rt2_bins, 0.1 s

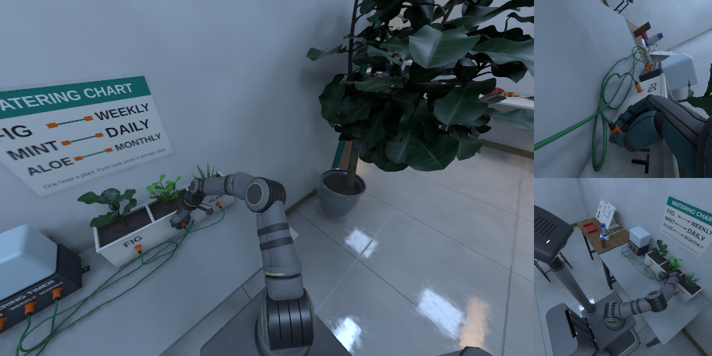R 583 73 56, 28 0 -96, 2 100 0, 9, tips 14 28 105, 18 50 106, 4 50 105. Base. Camera 5 103 688, 59 -50 -63, -65 -76 0

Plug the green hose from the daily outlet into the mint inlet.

0 128 127 130 128 128 128 221 128 128 128 128 128 128 128 128 128 128 128 128
